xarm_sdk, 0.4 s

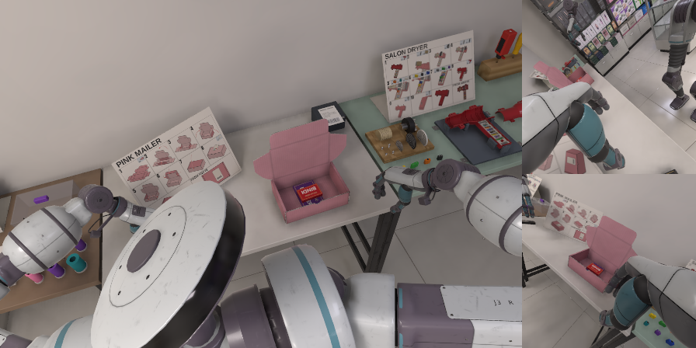R 357 -583 1064, 4 19 -98, 96 26 9, 41, tips 21 27 154, 30 89 155, 5 89 154. L 551 145 988, 7 -1 -100, 24 97 1, 99, tips 21 2 153, 29 -118 154, 6 -118 155. Base. Camera -191 -111 2029, 63 -11 -77, -29 -95 -11
right.set_servo_cartesian([357.0, -582.9, 1063.9, 174.9, -10.1, 106.1])
right.set_gripper_position(292)
right.move_thumb(21.3, 27.5, 153.6)
right.move_index(29.6, 88.6, 154.5)
right.move_middle(5.5, 88.8, 154.3)
left.set_servo_cartesian([550.9, 145.0, 988.2, 179.4, 3.9, 166.1])
left.set_gripper_position(711)
left.move_thumb(21.4, 1.9, 153.1)
left.move_index(29.5, -118.1, 154.2)
left.move_middle(6.0, -117.9, 154.5)
base.move(0.0, 0.0, 0.0)

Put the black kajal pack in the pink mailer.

right.set_servo_cartesian([357.0, -583.0, 1063.0, 175.0, -10.1, 106.1])
right.move_thumb(21.2, 27.7, 153.6)
left.set_servo_cartesian([574.3, 233.1, 946.2, 179.3, 3.4, 164.0])
left.set_gripper_position(712)
left.move_thumb(21.4, 1.2, 153.1)
left.move_index(29.5, -118.3, 154.2)
left.move_middle(6.0, -118.3, 154.5)
base.move(0.0, -0.2, 0.0)
